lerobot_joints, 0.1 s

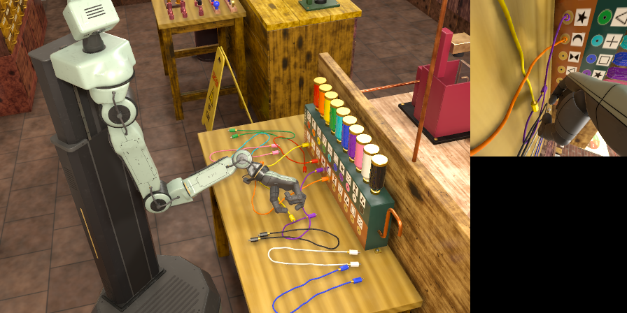R joints -53 3 108 -45 -65 -20, 531 309 44, 68 -47 -56, 57 82 0, 13, tips 23 33 129, 23 79 131, 8 52 90, -14 48 79. Torso joints 573. Base. Camera 1251 -811 1331, -52 60 -61, 78 62 -6
{"j1.pos": -53.0, "j2.pos": 2.8, "j3.pos": 108.1, "j4.pos": -44.8, "j5.pos": -64.9, "j6.pos": -20.2, "grip.pos": 11, "thumb_x.pos": 22.7, "thumb_y.pos": 33.4, "thumb_z.pos": 128.9, "index_x.pos": 23.3, "index_y.pos": 79.0, "index_z.pos": 130.6, "middle_x.pos": 7.6, "middle_y.pos": 52.0, "middle_z.pos": 89.6, "ring_x.pos": -13.9, "ring_y.pos": 48.4, "ring_z.pos": 79.2, "t1.pos": 572.9, "forward.pos": 0.0, "left.pos": 0.0, "turn_left.pos": 0.0}

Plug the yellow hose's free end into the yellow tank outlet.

{"j1.pos": -52.8, "j2.pos": 2.7, "j3.pos": 107.5, "j4.pos": -44.9, "j5.pos": -64.4, "j6.pos": -19.8, "grip.pos": 11, "thumb_x.pos": 22.7, "thumb_y.pos": 32.5, "thumb_z.pos": 128.8, "index_x.pos": 23.3, "index_y.pos": 79.5, "index_z.pos": 130.6, "middle_x.pos": 7.6, "middle_y.pos": 52.1, "middle_z.pos": 89.8, "ring_x.pos": -13.9, "ring_y.pos": 48.3, "ring_z.pos": 78.6, "t1.pos": 572.9, "forward.pos": 0.0, "left.pos": 0.0, "turn_left.pos": 0.0}
